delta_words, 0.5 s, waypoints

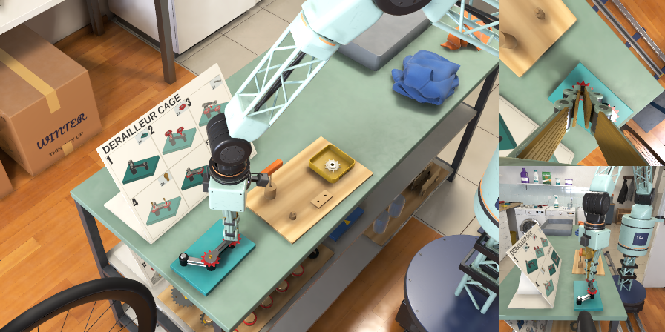R -34 1297 879, 0 100 0, -10 0 -99, 7. Camera 1385, 1 77 64, 100 -1 0

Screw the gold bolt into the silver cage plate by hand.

R right 0 cw 26 close 6
